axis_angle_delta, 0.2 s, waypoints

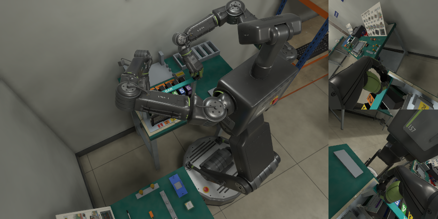R 340 0 169, 0 -1 -100, -99 -11 0, 18, tips 15 30 124, 25 62 125, 6 64 125, -10 41 57, -21 41 52. L 402 320 167, 1 -1 -100, 72 -70 1, 20, tips 14 -28 124, 24 -62 125, 5 -63 125, -9 -41 57, -21 -41 52. Base. Camera -205 627 1136, 42 -32 -85, -63 -78 -2

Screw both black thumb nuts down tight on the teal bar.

right position: -0.3 0.1 0.0; rotation: 0.02 0.02 -1.00 26.0; gripper: 0.3; thumb: 0.2 2.6 -1.0; index: -0.3 -1.4 -0.5; middle: 0.0 -1.0 -0.4; ring: -0.1 0.0 -0.1; little: 0.0 0.1 -0.1
left position: -0.1 0.0 0.0; rotation: 0.00 0.00 -1.00 25.5; gripper: 0.4; thumb: 0.2 -2.3 -0.8; index: -0.2 1.0 -0.4; middle: 0.0 1.1 -0.5; ring: -0.1 -0.1 -0.1; little: 0.0 -0.1 -0.1
base: 0.0 0.0 0.0
